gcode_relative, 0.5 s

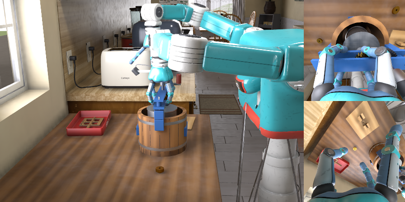R 456 -274 266, -1 0 -100, 9 100 0, 45, tips 0 -29 123, 92 0 112, 0 29 123, -96 0 109. L 429 -10 185, 0 -4 -100, 62 -79 3, 46, tips 0 30 122, 30 0 121, 0 -29 122, -29 0 122. Base. Camera 428 1207 534, 3 -96 -28, -100 -2 -3

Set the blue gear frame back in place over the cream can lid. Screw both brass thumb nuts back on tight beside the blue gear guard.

T1 G91 G1 X0.0 Y0.0 Z0.0 A0.0 B0.0 C0.0 S45.7
T1 M100 (index) -0.9 0.0 0.8
T2 G91 G1 X0.0 Y0.3 Z-7.6 A0.0 B0.0 C0.0 S31.7
T2 M100 (index) 0.0 0.0 -1.0
